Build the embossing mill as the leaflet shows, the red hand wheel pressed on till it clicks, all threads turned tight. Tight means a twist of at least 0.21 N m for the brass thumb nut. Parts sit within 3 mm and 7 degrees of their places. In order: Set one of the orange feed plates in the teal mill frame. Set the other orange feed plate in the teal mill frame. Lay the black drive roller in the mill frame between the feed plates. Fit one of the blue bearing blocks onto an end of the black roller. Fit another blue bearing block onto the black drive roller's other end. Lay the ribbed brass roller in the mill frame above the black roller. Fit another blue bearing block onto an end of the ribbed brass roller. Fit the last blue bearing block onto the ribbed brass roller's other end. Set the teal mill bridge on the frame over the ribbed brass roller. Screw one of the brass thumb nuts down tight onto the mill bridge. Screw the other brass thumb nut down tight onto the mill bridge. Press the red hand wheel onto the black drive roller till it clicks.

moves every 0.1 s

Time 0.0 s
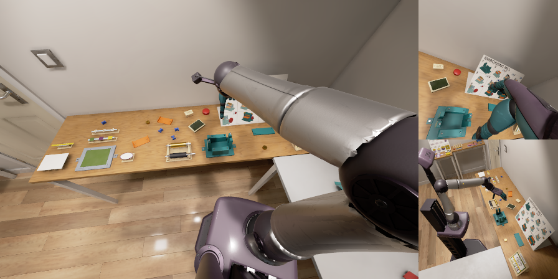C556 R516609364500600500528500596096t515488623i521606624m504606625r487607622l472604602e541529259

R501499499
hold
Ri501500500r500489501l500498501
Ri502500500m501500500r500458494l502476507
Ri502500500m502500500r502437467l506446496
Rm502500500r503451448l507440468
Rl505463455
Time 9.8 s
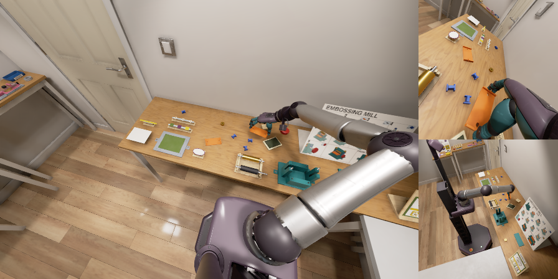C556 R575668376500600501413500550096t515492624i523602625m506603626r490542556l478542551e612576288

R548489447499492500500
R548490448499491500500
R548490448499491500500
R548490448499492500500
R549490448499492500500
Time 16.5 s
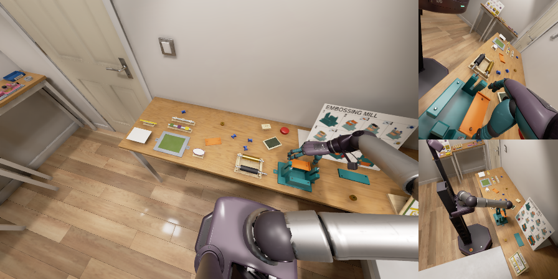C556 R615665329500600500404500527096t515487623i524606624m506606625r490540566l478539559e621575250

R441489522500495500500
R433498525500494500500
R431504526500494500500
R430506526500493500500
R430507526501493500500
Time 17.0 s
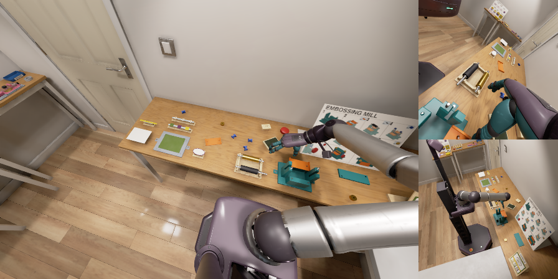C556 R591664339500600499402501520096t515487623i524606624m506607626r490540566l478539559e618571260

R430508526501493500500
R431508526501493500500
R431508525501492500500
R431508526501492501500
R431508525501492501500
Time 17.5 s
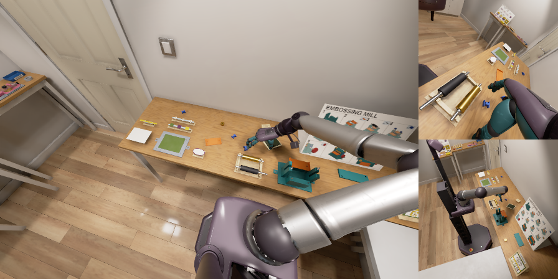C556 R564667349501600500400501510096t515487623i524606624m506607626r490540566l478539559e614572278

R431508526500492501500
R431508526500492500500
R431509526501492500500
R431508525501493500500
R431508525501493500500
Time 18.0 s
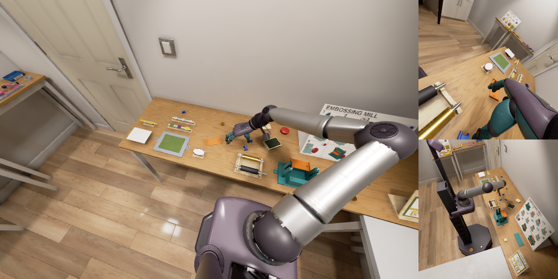C556 R539671359500600499400500500096t515487623i524606624m506607626r490540566l478539559e604575299

R431509525501494500500
R433511525501494500500
R436514524501495500500
R446516520501495500500e465524537
R461518514e475523527
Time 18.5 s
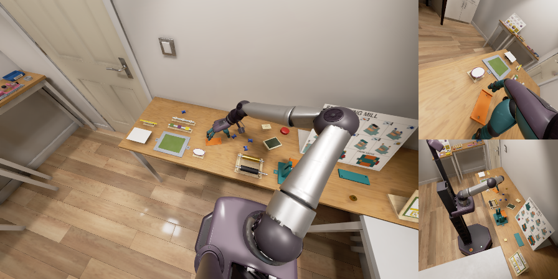C556 R511676370501600500400501491096t515487623i524606624m506607626r490540566l478539559e588582317

R477516507e485518517
Re493511509
R496504500
hold
hold
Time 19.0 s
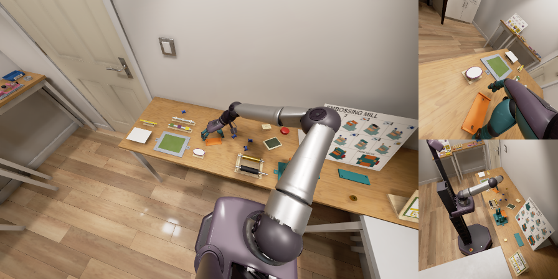C556 R505680372501600500401501489096t515487623i524606624m506607626r490540566l478539559e585586321

hold
hold
hold
R502499499
hold
R502499498
hold
hold
R501499499
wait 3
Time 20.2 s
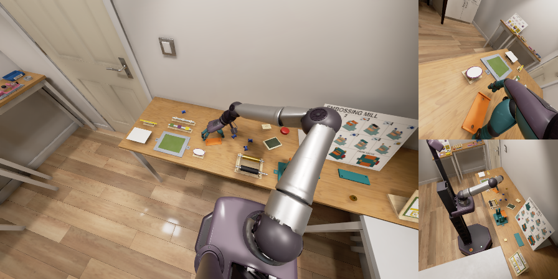C556 R505680372501600500401501489096t515487623i524606624m506607626r490540566l478539559e585586321

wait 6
R501504498
R502510498500499501500
R502517498
R502521498
R501521498
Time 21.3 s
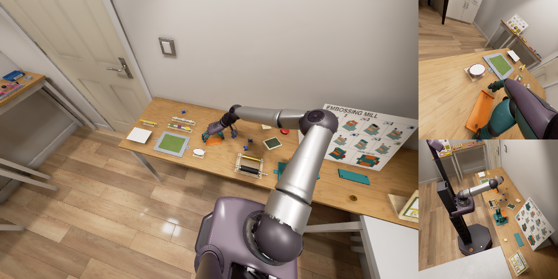C556 R506685372500600500401500488096t515487623i524606624m506607626r490540566l478539559e585589322

R500517499500500500500
R500511499
Rt500507502i500493501m500495500
R501503499
R501502498m500496500
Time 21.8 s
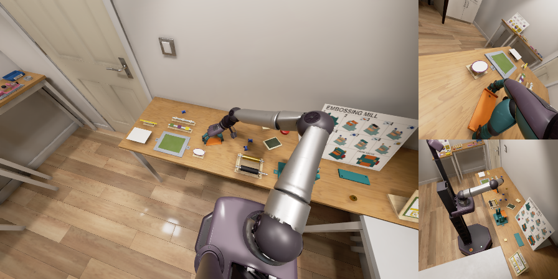C556 R506689372500600500401500489096t515490624i524602625m506603625r490540566l478539559e585592323

Rt500505501m501500500
Rt500510502i500495501m500498500r500500499l501500499
R500501499t501515503i500492502m500495500r500500497l501500497
Rt501517503i500491502m499493500
R500501499t501516503m500494501r500500497l501500497
Rt501515503i499492502r500500497
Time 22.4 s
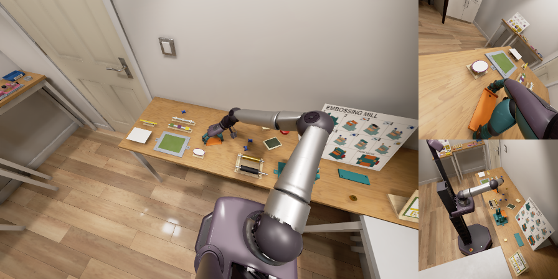C556 R506689372500600500401500488096t515491624i524601625m506602625r490540563l479539556e585593323

Rm500495501r500500497l501500498
Rr500500497l500500498
R500497499t501516503i499491502r500500497l500500498
R500489499l500501498
R502477498r500501498
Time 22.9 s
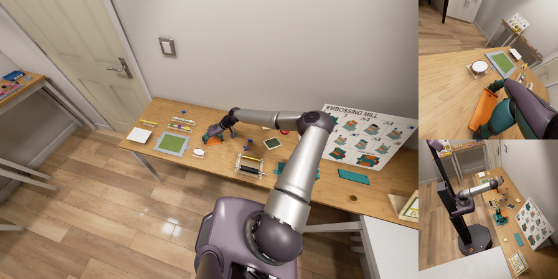C556 R506689372500600500401500488096t515492624i524602625m507602626r491539559l479539553e585592323

R505462496m499494501l500501499
R515454489500502500500
R528454480500503500500r499501499l500501499
R543461471500504500500
R552469465499504500500
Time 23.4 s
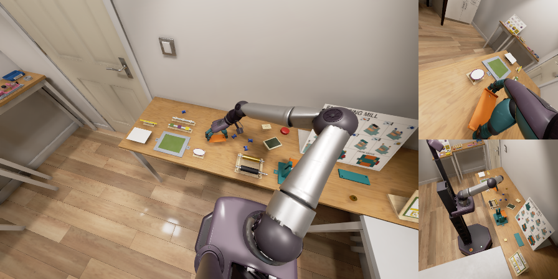C556 R511675368500600500400500490095t515492624i523602625m506602626r490541557l479541552e591580314

R558476462499505500500m500494500r500502499l500501499
R559480460499505500500
R560482459500506500500
R559482459500506500500
R559482459500507500500
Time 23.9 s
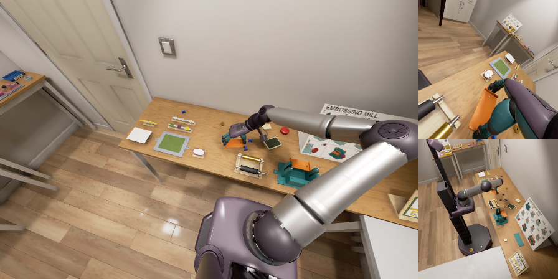C556 R536665352500600500400500498095t515492624i523602625m506602626r490543556l478542551e605570292

R559482460499506500500
R560483460499507500500
R559483460499507500500
R559483459499507500500
R559483459500506500500
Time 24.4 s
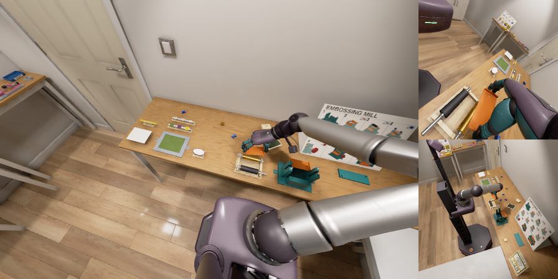C556 R559658337500600500400500508095t515492624i523602625m506602626r490543556l478542551e612564266

R559483460500506500500
R559483460500507500500
R559483460499507500500
R559483460499507500500
R559486459499506499500t499515502i500490502
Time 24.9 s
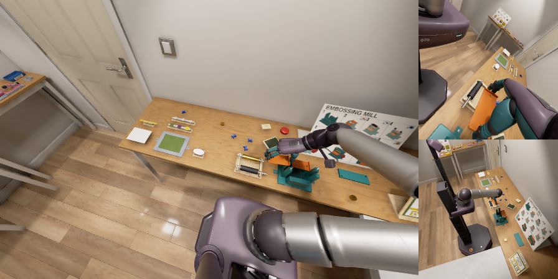C556 R580652323499600500401499516095t515492624i523602625m506602626r490543556l478542551e611560242

R560489459499506499500
R559499460500505499500
R557511461500505500500
R548527467500505500500
R536542475499504500500e516527487
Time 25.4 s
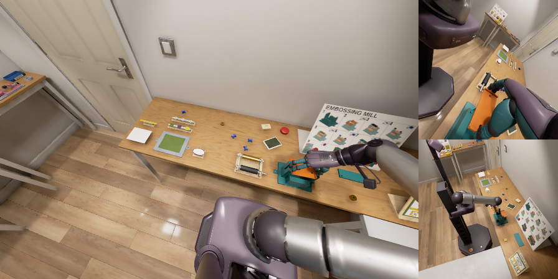C556 R606652307499600501403499525095t514492624i524602625m506602626r490543556l478542551e609563228

R522547484499503500500t501515503
R511543492499502499500
R503530497
R500516499
hold
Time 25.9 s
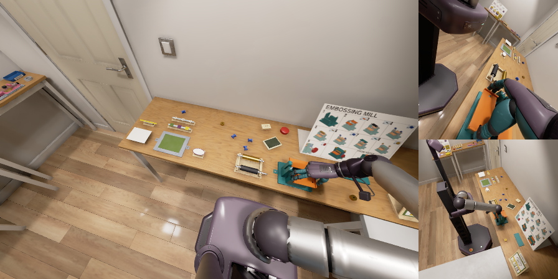C556 R611667303500600500404500527095t514491624i524601625m506602625r490543556l478542551e615571227

hold
hold
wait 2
Rt502515503
R498500500
R497500501
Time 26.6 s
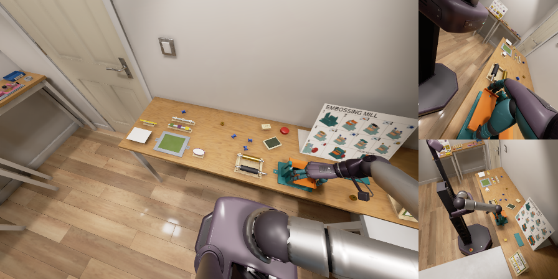C556 R611667303500600500404500527095t515491624i524601625m506602625r490543556l478542551e615571227

hold
hold
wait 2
R500503502
R500506505499500501500
R500510506
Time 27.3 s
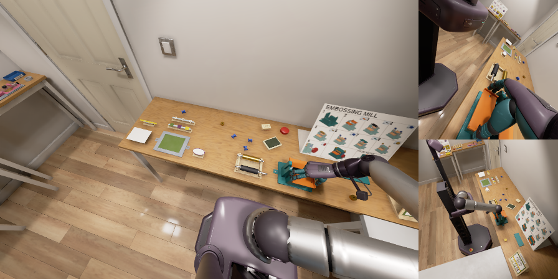C556 R611668303500600500404500527095t516491624i524601625m506602625r490543556l478542551e616572228

R499512506498500501500
R499513504
R499512502
hold
R499504500t499515503m501495501
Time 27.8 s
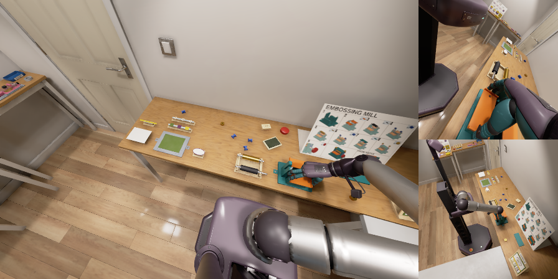C556 R611673305499600498404499528095t516491624i524601625m506602625r490543556l478542551e618575231

hold
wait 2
Rt500507502i499495501m500497500
Rt501500500i499500500m499500500
Rt500498499i500502500m500502500
Rt500497499i500504499m500503500
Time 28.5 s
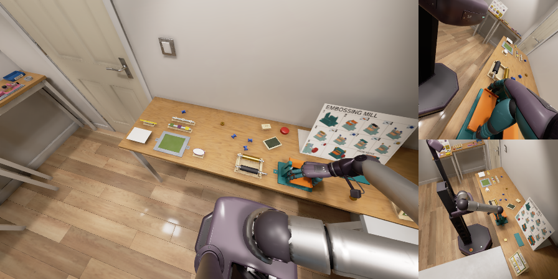C556 R611673305499600498404500528096t516489623i523603625m506603626r490543556l478542551e618575231

Ri500502500
Rt500499500i500502500m500501500
Rr500498503l500499501
Rm500501500r500498506l501498505
Rr500499504l500498504
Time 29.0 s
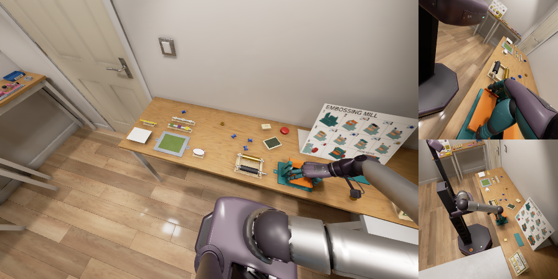C556 R611673305499600498404500527096t515487623i523604625m507605626r490541559l478541552e618575231

Rt500501500r500500502l501498506
R499496500r500500502
R499491500l501500504
R499486500r500500502l500500502
R499484499r500500502
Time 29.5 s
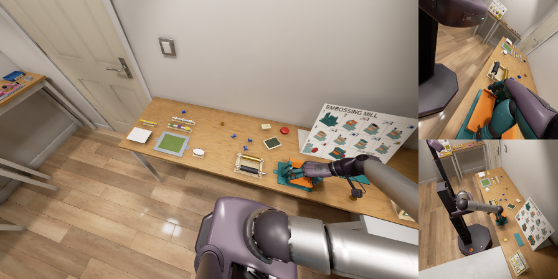C556 R611671305499600498404499528096t515489623i523604625m507606626r490541563l479539559e618574231

R499486499r500500502
Rr500500502
hold
R499498500
hold
hold
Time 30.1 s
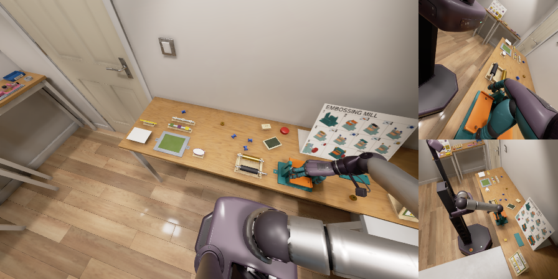C556 R611668305499600498404499527096t515488623i523604625m507606626r490541565l479539559e616572230

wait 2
R499497500
R499493500e501495499
R499488499e501489498
R499482499e501482499
R499476499e500476499
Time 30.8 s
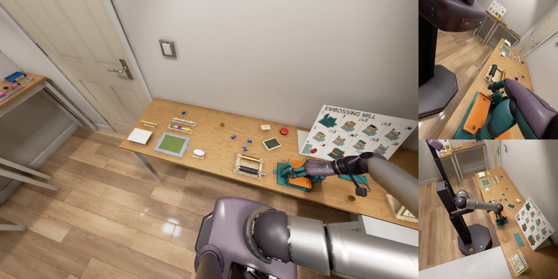C556 R611668305499600498404500528096t515488623i523604625m507606626r490541565l479539559e617572230

R499470500e499472499
R499465500e497468499
R499466500e498469499
R500469499e499470499
R500471499e500471500
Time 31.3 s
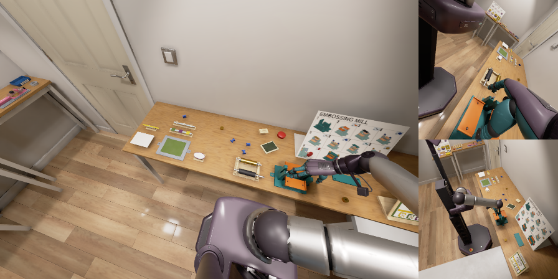C556 R611666305499600498404500527096t515488623i523604625m507606626r490541565l479539559e616571230

R500472499e500471500
R499471500e500471500
R499472500e500472500
R499472500e500473500
R499473500e500474500
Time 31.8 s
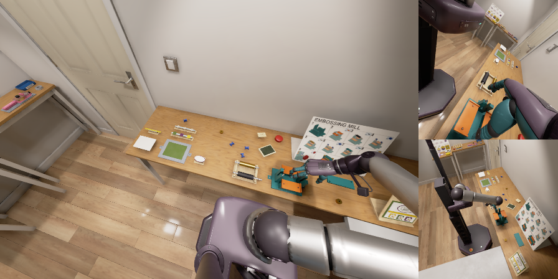C556 R611666305499600498404500527096t515488623i523604625m507606626r490541565l479539559e616571230

R499473500e500474500
R499474500e500474500
R499474499e500474500
R499474499e500474499
R499473499e500473499
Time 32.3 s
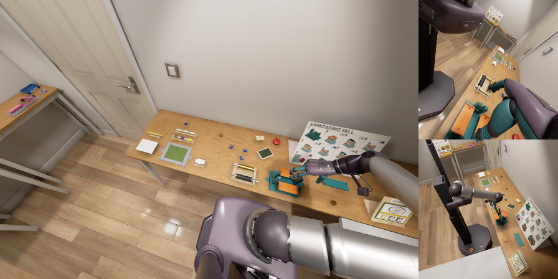C556 R611666305499600498404499527096t515488623i523604625m507606626r490541565l479539559e616571230

R499472500e500472499
R499472500e500472500
R499473500e500473500
R499473500e500473500
R499473499e500473500
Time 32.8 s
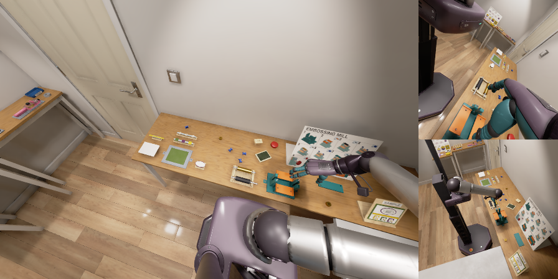C556 R611666305499600498404500528096t515488623i523604625m507606626r490541565l479539559e616571230

R499472499e500472499
R498471499e500472499
R498472500e500472500
R499473500e500473500
R499477500e501475501
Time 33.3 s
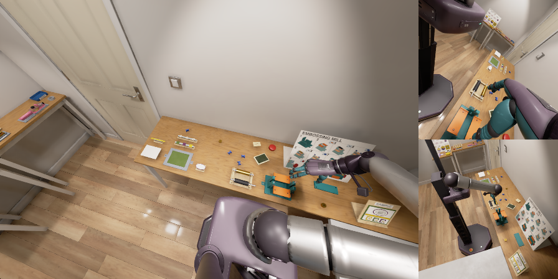C556 R611666305499600498404499527096t515488623i523604625m507606626r490541565l479539559e616571230

R499481500e503479501
R499488499e502485500
hold
hold
hold
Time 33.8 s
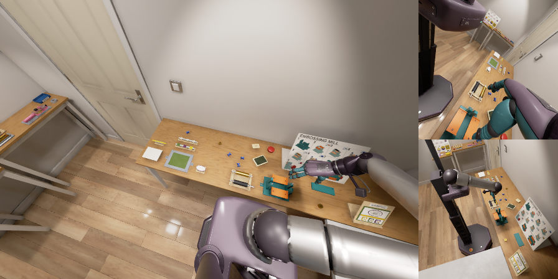C556 R611668305499600498404500528096t515488623i523604625m507606626r490541565l479539559e617572230

hold
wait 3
R493505502500503500500t500506501i500497500m500497499
R487513504500506500500t500517501i500488500m500489499
R476525507500512500500t500516501m500489500
R468535510501518499500t499513500i501493499m500487500
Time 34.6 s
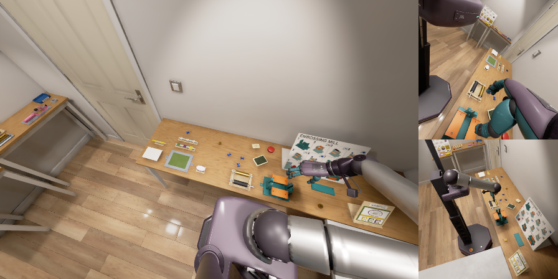C556 R607673306499600498406500535074t515504624i523592625m507595625r490541565l479539559e617573230

R460543512501525499500t499514500i501490499m500488500
R456547513501530499500t500514500i500488500m500488500
R454549513501534500500t500507500i500488500m500488500
R453550514501537500500t500503500i500495500m500490500
R453550514501538499500t500502500i500495500m500495500
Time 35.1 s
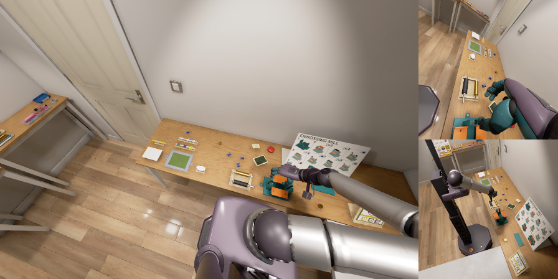C556 R592690311498600498425500567046t515517624i524578625m507577625r490541565l479539559e620577234

R454549514501539499500t501500500i500499500m499500500
R455548514501539499500t501505500i500496500m500498500r500500499l500500499
R456548513501539499500t500501500i500499500m500498500r500500501l501500500
R456549513501539499500t500506499i499496499m500496499r500500499l500500499e517561567
R455551512500539498500t499499500i500499500m500499500r500500501l500500501e515581565
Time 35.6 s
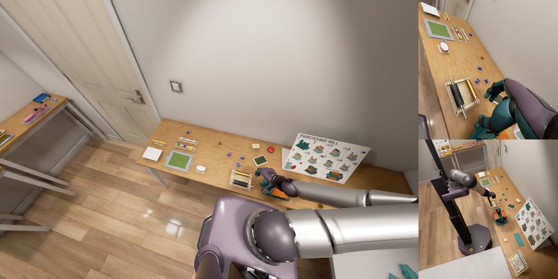C556 R573712318498600500474499597037t515522624i523574625m506573625r490541565l479539559e627589256

R455552511500538498500m500501500e508600559
R456554510499535498500e498611551
R458553509499532498500e490610541
R462551508499527498500e482602531
R471543506499521499500
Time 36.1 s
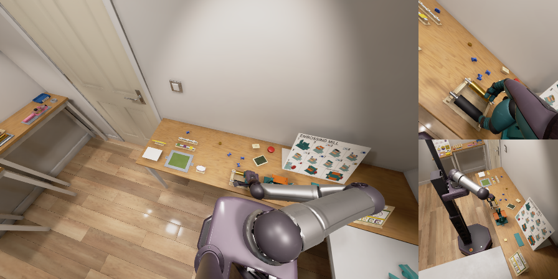C556 R557732323500600500519500598040t515520624i524574625m506575625r490541566l478539560e627629275

R481533503500514499500
R490520501500508499500
hold
hold
hold
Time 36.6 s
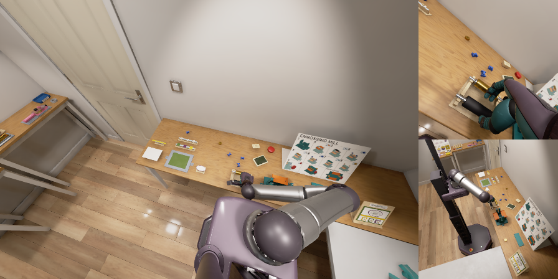C556 R553739323500600499528500596040t515520624i524574625m506575625r490541566l478539560e622643278

hold
hold
Re499495508
Re497489517
Re494483527
R500505500e493488525
